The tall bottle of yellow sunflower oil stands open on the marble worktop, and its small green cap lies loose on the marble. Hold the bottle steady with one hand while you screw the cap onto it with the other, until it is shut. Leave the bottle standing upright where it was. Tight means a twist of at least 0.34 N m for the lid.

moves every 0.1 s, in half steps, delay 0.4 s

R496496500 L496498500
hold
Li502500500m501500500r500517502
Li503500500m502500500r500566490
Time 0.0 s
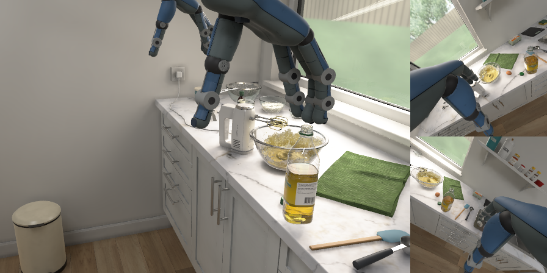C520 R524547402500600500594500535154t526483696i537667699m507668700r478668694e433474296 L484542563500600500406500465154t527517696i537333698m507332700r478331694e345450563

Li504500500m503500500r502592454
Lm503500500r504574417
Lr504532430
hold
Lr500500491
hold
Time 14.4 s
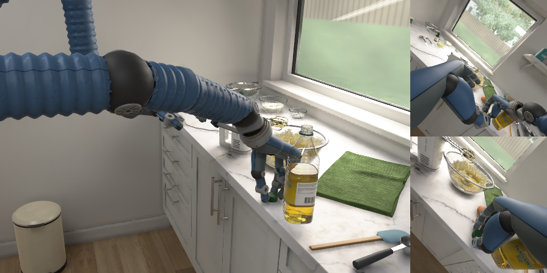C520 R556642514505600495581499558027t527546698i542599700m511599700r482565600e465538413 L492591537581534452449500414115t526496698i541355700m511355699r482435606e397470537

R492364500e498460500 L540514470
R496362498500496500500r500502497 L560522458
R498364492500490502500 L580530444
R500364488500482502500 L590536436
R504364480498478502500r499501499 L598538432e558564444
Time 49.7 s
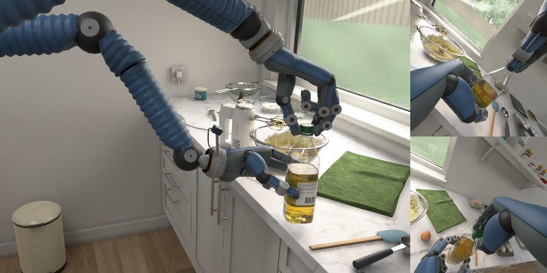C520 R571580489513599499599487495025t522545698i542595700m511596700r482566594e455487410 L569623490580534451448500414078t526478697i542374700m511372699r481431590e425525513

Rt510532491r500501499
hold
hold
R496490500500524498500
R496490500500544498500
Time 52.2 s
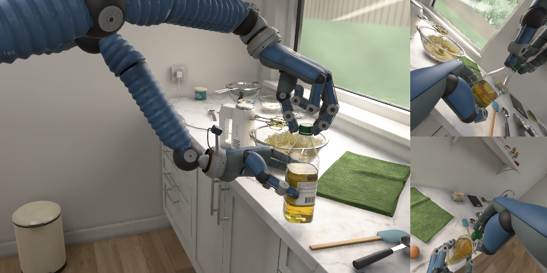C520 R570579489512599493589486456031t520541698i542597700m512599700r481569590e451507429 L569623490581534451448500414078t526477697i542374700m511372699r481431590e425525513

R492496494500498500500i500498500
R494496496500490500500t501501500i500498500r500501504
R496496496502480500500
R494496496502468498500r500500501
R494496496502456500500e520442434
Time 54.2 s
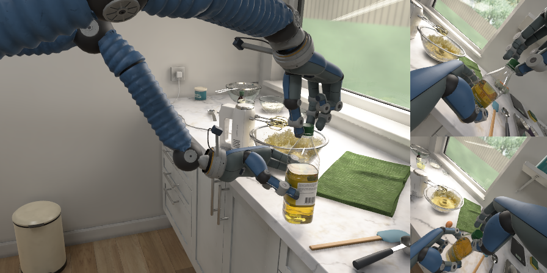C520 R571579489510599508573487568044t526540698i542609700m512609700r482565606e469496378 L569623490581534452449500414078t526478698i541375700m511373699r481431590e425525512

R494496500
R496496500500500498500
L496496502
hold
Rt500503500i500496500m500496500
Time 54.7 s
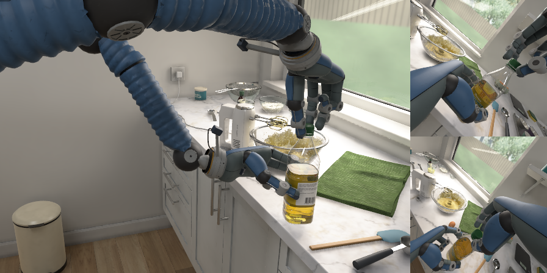C520 R571579488509599510568487572044t526540698i542609700m512609700r482565606e471501375 L569623490581534452448500414078t526478698i541375700m511373699r481431590e425525512

R492498500t500505500i500495500m500494500
R492500498t500505500i500495500m500494500
R492500498t501500500i500495500m500494500
R494500498500502500500t500498500i500495500m500494500
R494498502500518500500i500494500m500494500 Lt500480498i500509499
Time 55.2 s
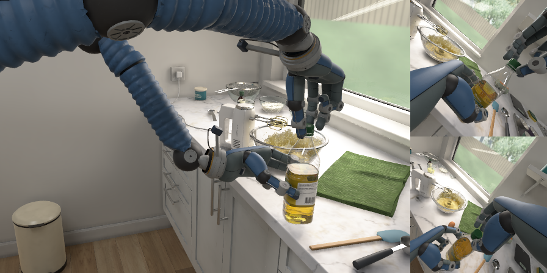C520 R571579488510599510568486572042t526541698i542608700m512608700r482565606e471501375 L569623490581534452449500414078t526478698i541375700m511373699r481431590e425525513

R492498502500536500500i500499500m500494500e488476550
R490496504500552500500t500505499i500497499m499497499e474454570
R488496504498558500500t502517496i499493497m499493496r500500497e462446594
R490496504498564498500t503527493i498487496m499488494r500500495e449446622 L496498500
R494494504496572498500t504530491i498486495m499486493r500500495e443464646
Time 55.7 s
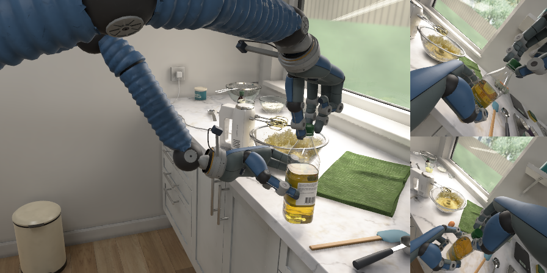C520 R571580488510599510569486571031t526542698i542601700m512598700r482565606e471500375 L569623490581534452449500414078t526478698i542375700m511372699r481431590e425525513

R494494504496580498500t507529492i497486496m499485493r500500495
R494492504496578498500m499484493r500500495
R494492504496570496500t513529492r500501496
R494492502496546496500t516529492r500501496
R496492500496526498500t518529492r500501496
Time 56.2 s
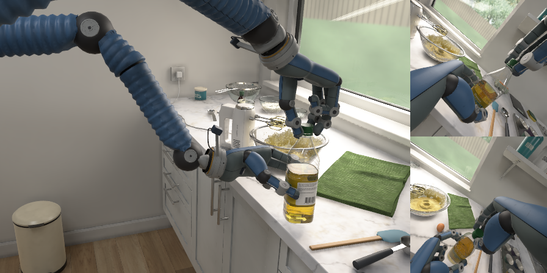C520 R570580488512599506594487531024t520547697i542596699m511597699r482565601e461484390 L569622490580534451448500415078t525478698i542375699m511372699r481431590e425525513

R496492498t519529492m499483492r500501496
L496500498
Rt520530492r500502497 Lt504480498i498509499m500510498
L496500500
R496494500500504498500t511515497i499494498m499491496r500501500
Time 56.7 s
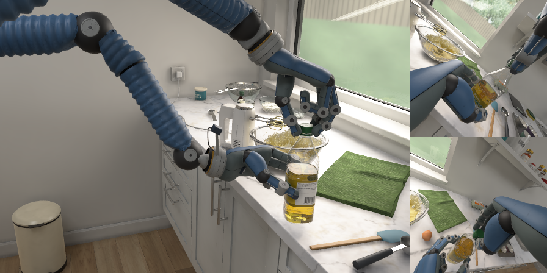C520 R570580488513599500599487496023t516547696i542594699m511597700r482566594e453484410 L569622490580534450447500415078t524478697i542375700m511372700r481431590e425525513

Rt499500500i500499500m500499500r500499502
Rt500498500i500501500m500501500
Rt501497500i499503500m500502500r500499501
Rt502497500i499504500m500503499 L496498500
Rt504493500i500510500m500511499r500499503
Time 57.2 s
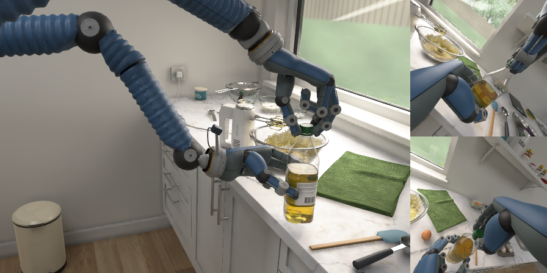C520 R570580488514599499599486496024t516546697i542595699m511598700r482568591e453485411 L569622490580534450447500415078t525477697i542374700m512372700r481431590e425525513

Rt506496501i500511500m500509500r500498508
Rt507500501i500509500r500499509
Rt506502501i500503501r500499509
hold
R496494500t502492500i500508500m500509499r500500504 Lt501490499i499505499m500505499
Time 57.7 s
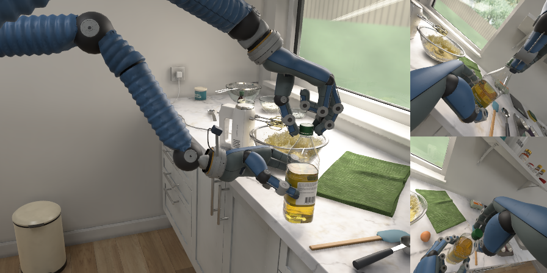C520 R570580488514599499599486494040t518539697i542604699m511607699r482566594e452485412 L569623490581534451448500414078t526477698i542374700m511372699r481431590e425525513

R496488500t501486500i500513500m500514500r500500502 Lt500499500i500500501m500500501
R494476500t501488500 Lt500501500i500498500m500498500
R492458498 Lt500502500i500497500m500497500
R490440496500498500500 Lt500503500i500497500m500496500
R486426494500496500500e506498488 Lt500507500i500493500m500493500r500502504
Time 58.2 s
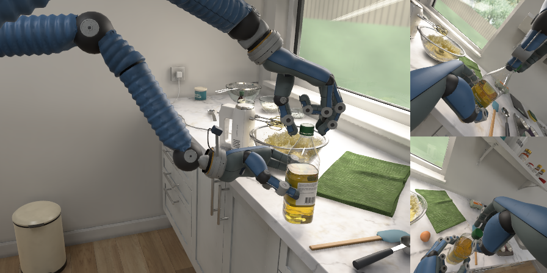C520 R570580488514599499599486494047t525539698i542611700m511611700r482565605e452485412 L569623490581534452448500414079t527478698i542374699m511372699r481431590e425525512

R476424488500492500500e504484474 Lt500516500i500485500m500486500r500503509
R462430480500488500500 Lt500516500i500484500m500486500r500504510
R450444470500482500500 L494494502t500510500r500501509
R440460464500478502500 L488492504t500503500r500500507
R432476462500476502500 L470484516r500500505
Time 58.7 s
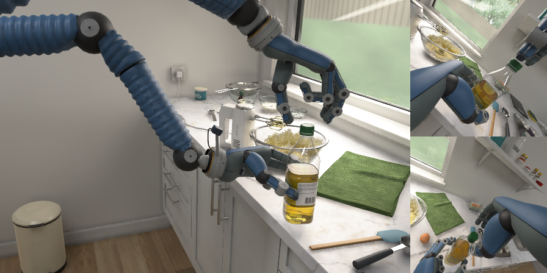C520 R569570488514599499599486495070t526527698i542622700m511623700r482565606e451481410 L569623490581534452449500414094t527485698i542366700m512364700r482433593e425525513

R428488460500478502500e494458432 L448476530
R428494460500478502500e496466434 L428466544
R432496462498478502500 L414460554
R442498468498478504500 L410458556
R458500478498478504500 L410460556
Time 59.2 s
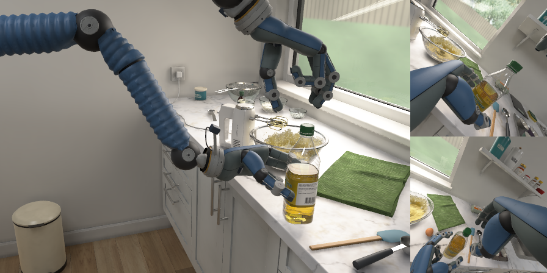C520 R559561481515599501598485509070t526527698i542622700m511623700r482565606e445465397 L566622491581534452449500414120t526499698i542353700m512352700r482435606e425524513

R474500488500482504500 L424466546
L446476532e484474532
L470486518
R498498500500498502500
hold
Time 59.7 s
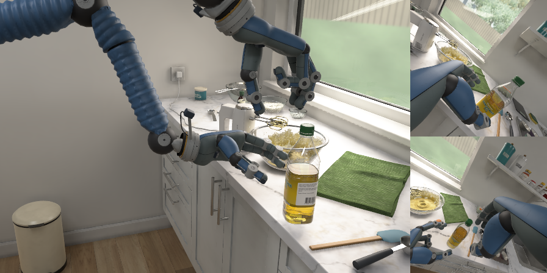C520 R547561474515599503596485525070t526527698i542622700m511623700r482565606e440455383 L549614502581534453450500414120t526498698i542353700m512352700r482436606e420509524

hold
hold
hold
L496496500
R496498500
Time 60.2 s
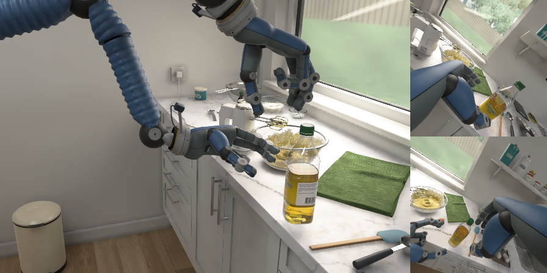C520 R547561474513599504595486528070t526527698i542622700m511623700r482565606e442455380 L544612505581534452449500414120t526498698i542353700m512352700r482436606e418503528

R496500500
hold
R494500500
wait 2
R496496500
hold
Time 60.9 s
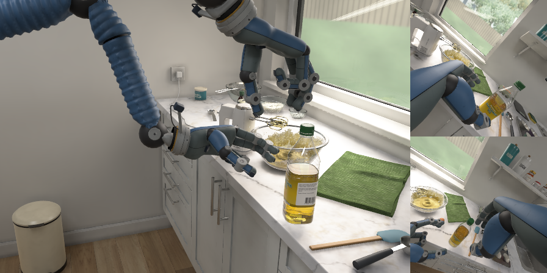C520 R546562474513599504595486529070t526527698i542622700m511623700r482565606e442455380 L544612505581534452449500414120t526498698i542353700m512352700r482436606e418503528

hold
hold
hold
hold
hold
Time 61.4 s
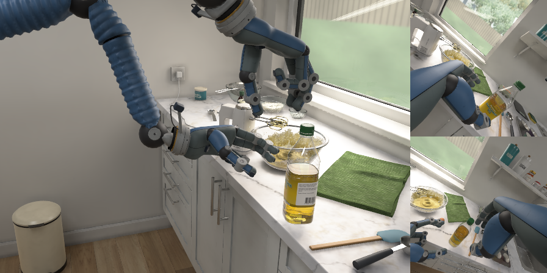C520 R546562474513599504595486529070t526527698i542622700m511623700r482565606e441455380 L544612505581534452449500414120t526498698i542353700m512352700r482436606e418503528

hold
hold
hold
hold
hold
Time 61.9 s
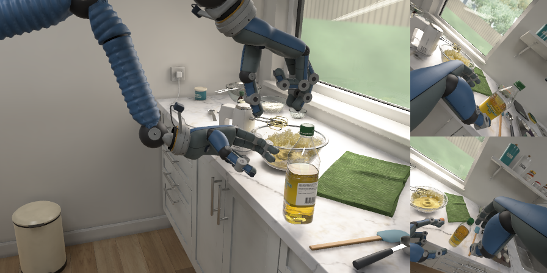C520 R546562474513599504595486529070t526527698i542622700m511623700r482565606e442455380 L544612505581534452449500414120t526498698i542353700m512352700r482436606e418503528

done
